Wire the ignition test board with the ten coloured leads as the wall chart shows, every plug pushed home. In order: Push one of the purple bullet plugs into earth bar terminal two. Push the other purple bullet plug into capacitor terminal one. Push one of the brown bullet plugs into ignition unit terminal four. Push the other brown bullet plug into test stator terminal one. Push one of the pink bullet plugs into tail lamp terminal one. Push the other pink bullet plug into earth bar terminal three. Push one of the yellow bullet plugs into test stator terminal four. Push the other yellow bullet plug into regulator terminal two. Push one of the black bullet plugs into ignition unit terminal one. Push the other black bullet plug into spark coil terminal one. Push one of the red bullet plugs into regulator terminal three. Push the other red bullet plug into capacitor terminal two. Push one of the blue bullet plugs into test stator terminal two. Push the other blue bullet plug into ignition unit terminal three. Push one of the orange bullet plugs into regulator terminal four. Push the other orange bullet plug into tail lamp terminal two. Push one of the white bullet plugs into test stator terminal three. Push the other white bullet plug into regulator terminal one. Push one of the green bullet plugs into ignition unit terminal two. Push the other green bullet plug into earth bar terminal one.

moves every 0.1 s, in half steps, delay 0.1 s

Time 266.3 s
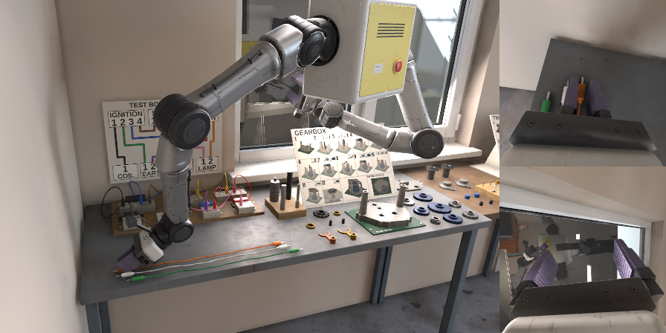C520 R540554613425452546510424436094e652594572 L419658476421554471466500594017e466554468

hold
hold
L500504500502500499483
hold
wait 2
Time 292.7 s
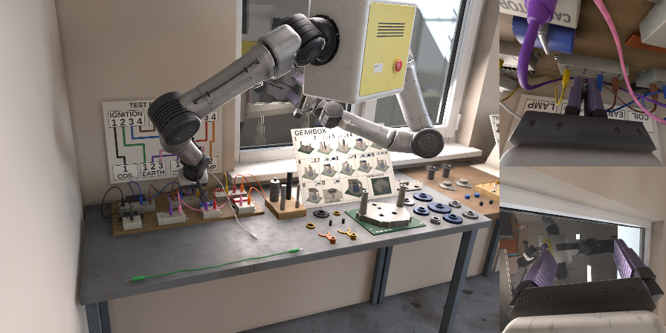C520 R540554613425452546510424436094e652594572 L452645574482583552406500467009e458557485

hold
hold
hold
hold
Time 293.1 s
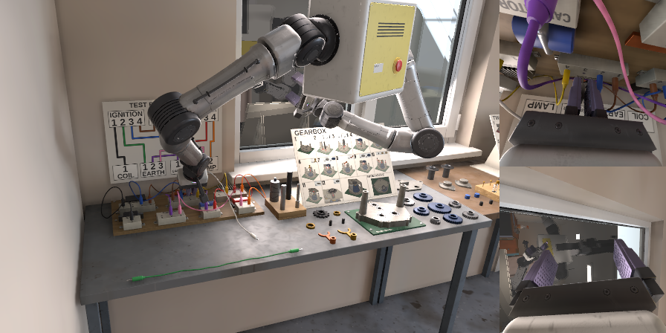C520 R540554613425452546510424436094e652594572 L452645574482583552406500467009e458557485

hold
hold
hold
hold
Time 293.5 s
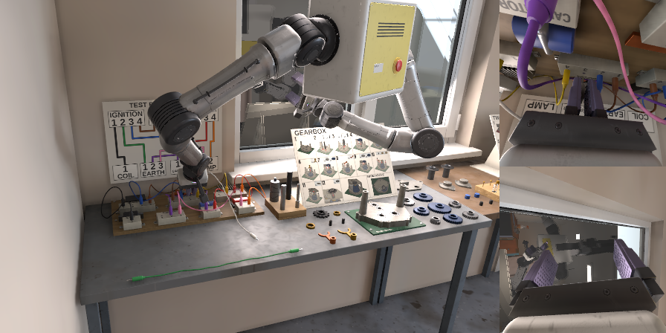C520 R540554613425452546510424436094e652594572 L452645574482583552406500467009e458557485

hold
hold
hold
hold
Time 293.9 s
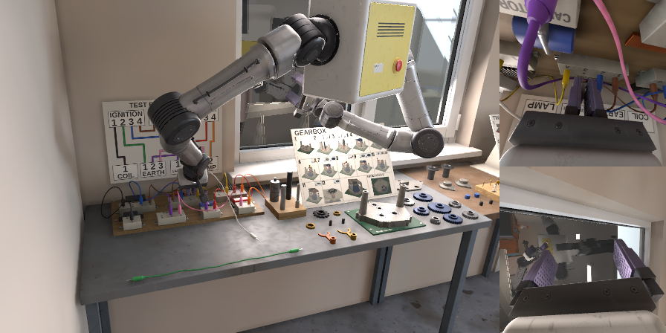C520 R540554613425452546510424436094e652594572 L452645574482583552406500467009e458557485

hold
hold
hold
hold
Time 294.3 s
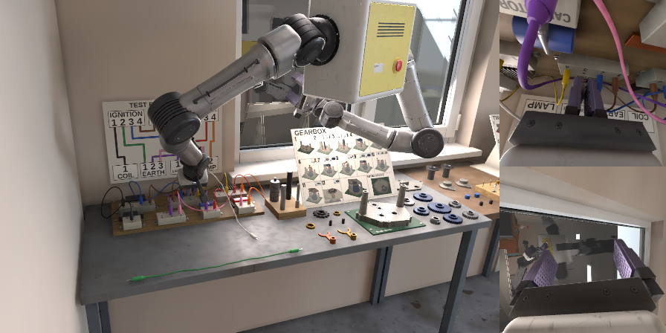C520 R540554613425452546510424436094e652594572 L452645574482583552406500467009e458557485

hold
hold
hold
hold
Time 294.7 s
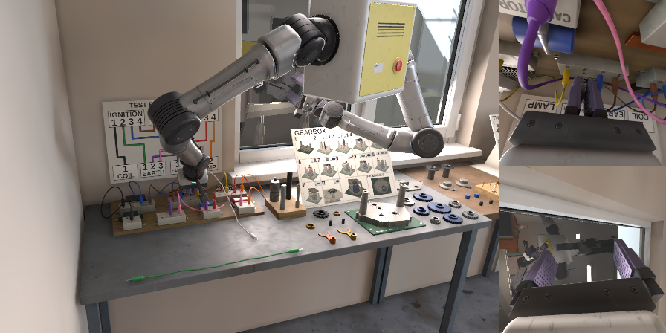C520 R540554613425452546510424436094e652594572 L452645574482583552406500467009e458557485

hold
hold
hold
hold
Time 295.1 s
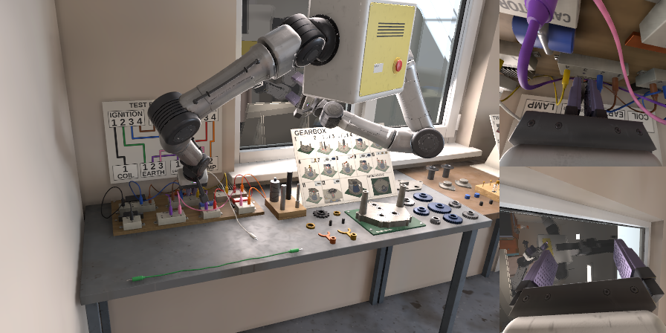C520 R540554613425452546510424436094e652594572 L452645574482583552406500467009e458557485

hold
hold
L498504501
L498510501498498501500
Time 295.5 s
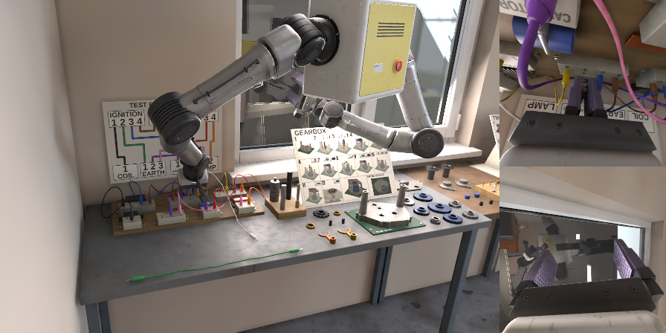C520 R540554613425452546510424436094e652594572 L452645574482583552406500467009e458557485

L500512500
L500510500
L500510500
L500508500
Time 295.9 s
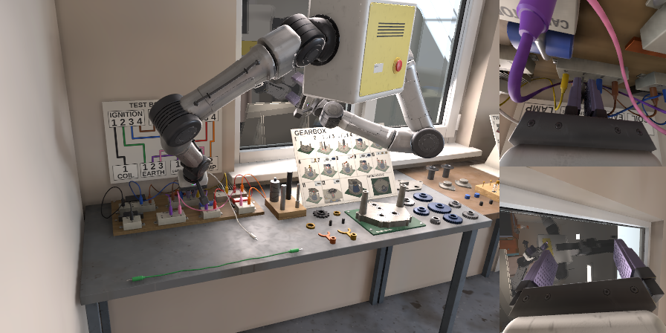C520 R540554613425452546510424436094e652594572 L452648574481584551406500466009e458559486

L500506500
hold
hold
L499508498
L501512497
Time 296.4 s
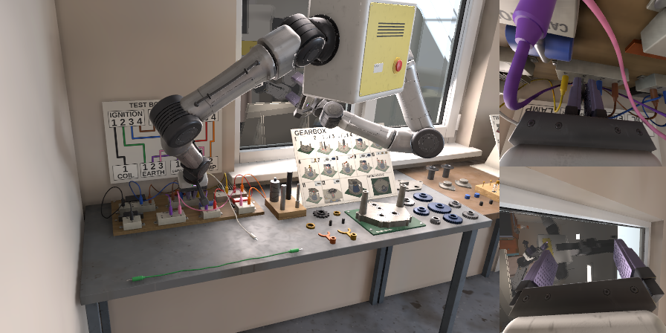C520 R540554613425452546510424436094e652594572 L452648574481583552406500466009e459559486

L501516497
L501518497
L503520496
L503520496
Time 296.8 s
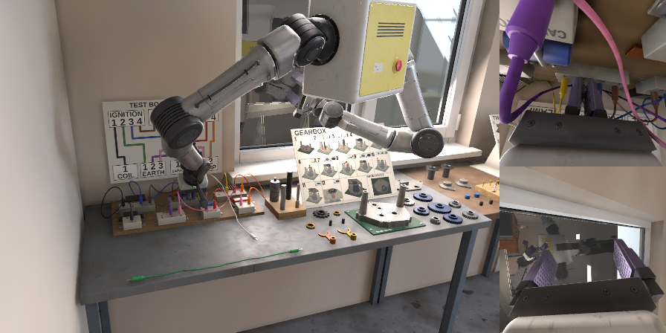C520 R540554613425452546510424436094e652594572 L452650574481583553406500466009e459560486

L503516496
hold
hold
L501506497
L500500500497500499510
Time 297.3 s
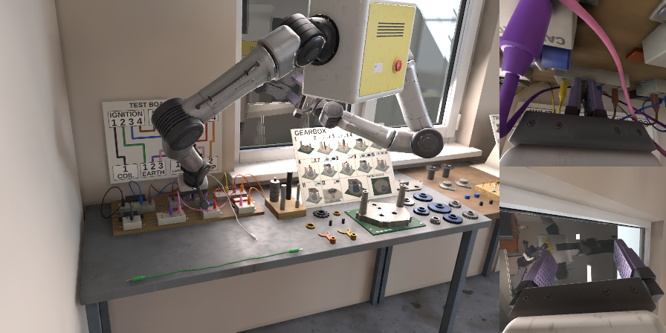C520 R540554613425452546510424436094e652594572 L452651574481583553406500466009e460561486

L500500500497500499508
hold
hold
hold
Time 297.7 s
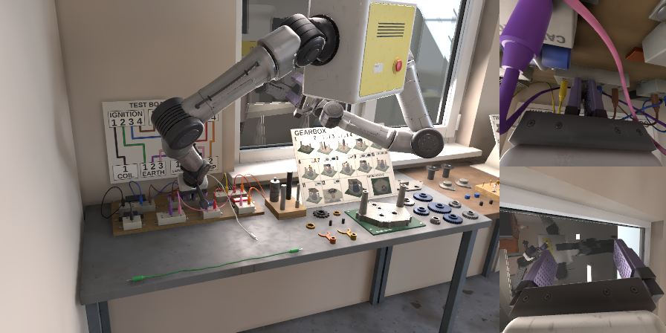C520 R540554613425452546510424436094e652594572 L452651574481583552406500466009e459561487

hold
hold
hold
L503482496
L505464491496500500500
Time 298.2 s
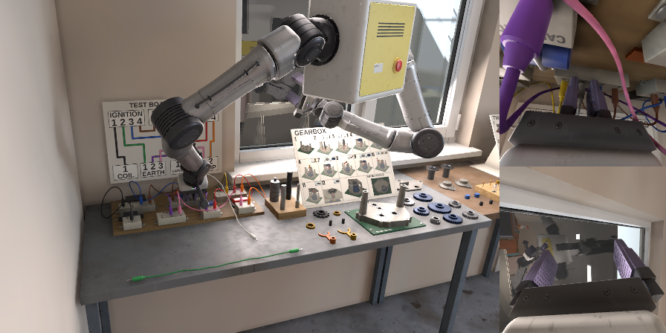C520 R540554613425452546510424436094e652594572 L452651574481584552406500466017e459561487

L508442485487498495500e476452487
L517428481479496492500e472444491
L527420474470494488500e472442493
L540428468461494483500e476450500
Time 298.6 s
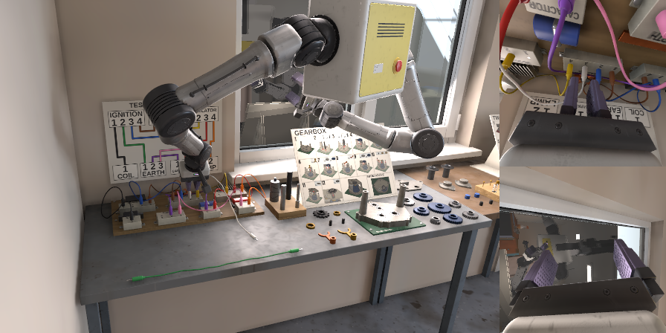C520 R540554613425452546510424436094e652594572 L455637571483589542407499464017e455552484

L553444462456494481500
L561462455453494480500
L571482448452494479500
L574494447452494479500
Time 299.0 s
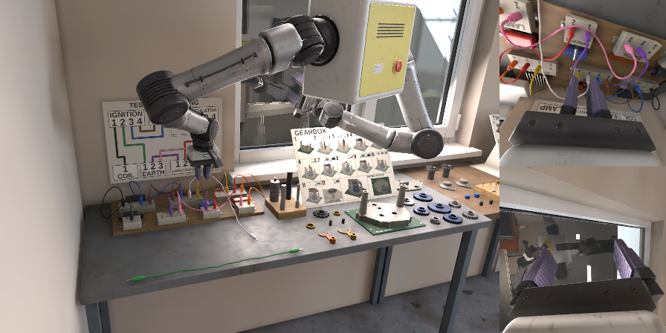C520 R540554613425452546510424436094e652594572 L466626562495599511408500460017e452545485

L575500449451494477500
L573504449451492477500
L572512450453492476500e500524538
L572518450453492476500
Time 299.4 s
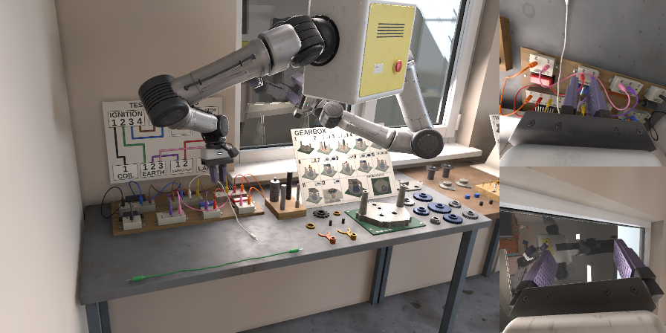C520 R540554613425452546510424436094e652594572 L481627551511597477411500455017e451548491

L567528455453494476500
L563538456455494475500
L555546463457492476500
L544552468460492477500
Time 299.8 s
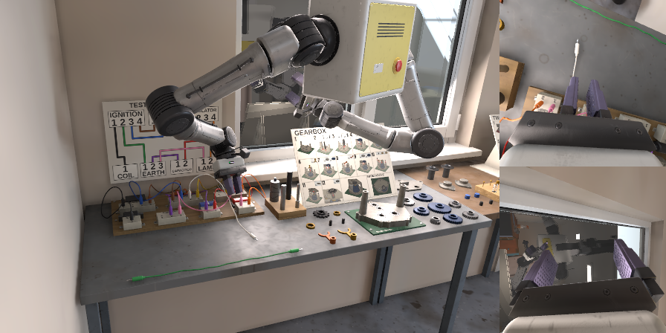C520 R540554613425452546510424436094e652594572 L495633542529581449413500451017e453556498

L534552477466494481500
L522548485473496484500
L512530492485498492500
hold
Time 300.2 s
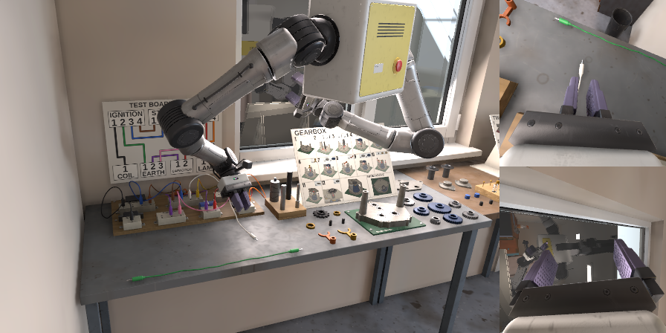C520 R540554613425452546510424436094e652594572 L502644537541562433415500448017e458566506

L497500499500500500500
hold
L501500497
L513508481
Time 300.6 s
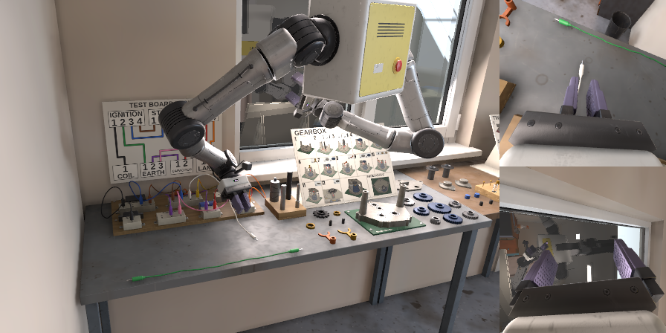C520 R540554613425452546510424436094e652594572 L501644537541562433415500447017e458567507

L521518461
L529530449
L530538450e511512481
L522542463
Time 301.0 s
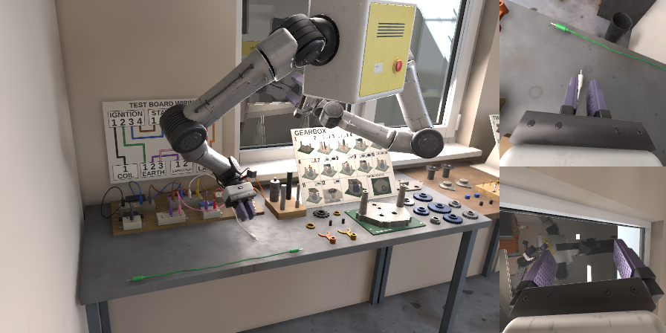C520 R540554613425452546510424436094e652594572 L506649529541562433415500448017e460568503

L513542476
L506534488
L503524496
L500516500
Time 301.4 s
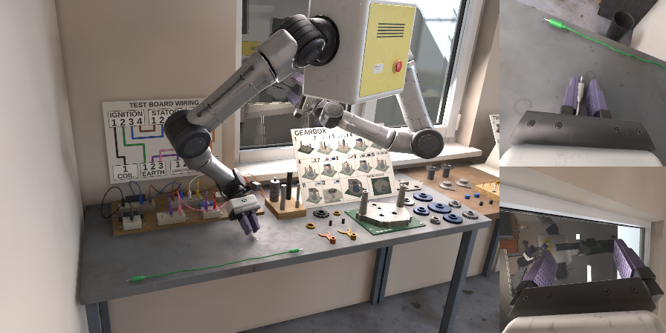C520 R540554613425452546510424436094e652594572 L509656524541562433415500448017e463572502

L498512501
hold
hold
L500502500500500500483
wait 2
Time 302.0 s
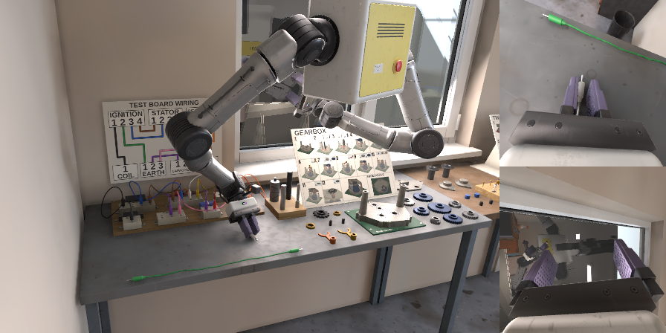C520 R540554613425452546510424436094e652594572 L509658524541561433415500448017e464573503

hold
hold
hold
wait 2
L498480505504500503500
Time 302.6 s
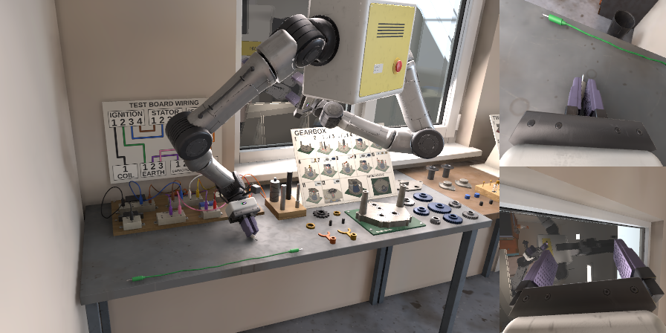C520 R540554613425452546510424436094e652594572 L509658524541561433415500448009e464573503

L494456512509502505500
L487428519514504507500
L482410528519504511500
L474394543525504515500
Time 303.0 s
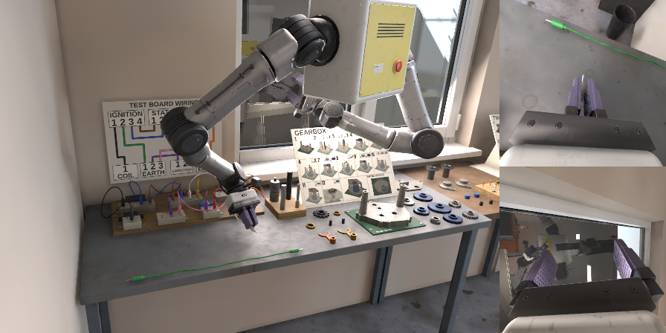C520 R540554613425452546510424436094e652594572 L508650527538567436414500449009e460568500

L468388558528506518500e463434487
L460390570531508518500
L455400581533508518500
L449412589535508517500
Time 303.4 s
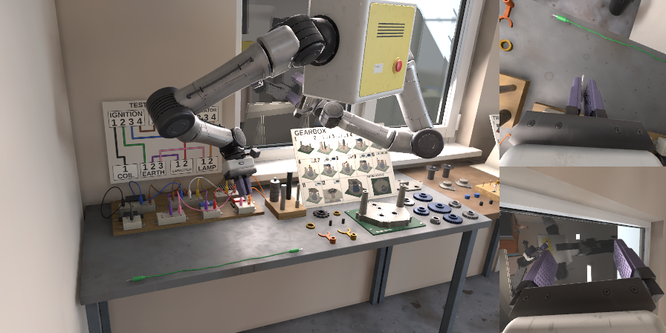C520 R540554613425452546510424436094e652594572 L501627538527582450412500453009e453555496

L446422597535508517500
L440434602535508517500
L438442607535508517500
L436448608536508516500e483470535
